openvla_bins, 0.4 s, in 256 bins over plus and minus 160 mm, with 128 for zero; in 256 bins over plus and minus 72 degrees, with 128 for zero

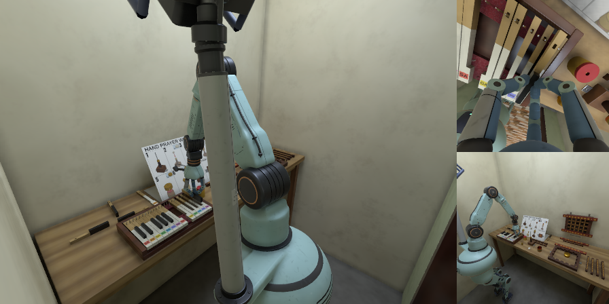R -162 195 1034, -4 94 34, 67 -22 71, 6, tips 0 -14 146, 5 8 143, -5 8 143. Base. Camera 649, 1 -93 -37

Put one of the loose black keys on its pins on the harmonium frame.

128 134 130 128 128 128 27 128 128 128 128 128 128 128 128 128 128 128 128
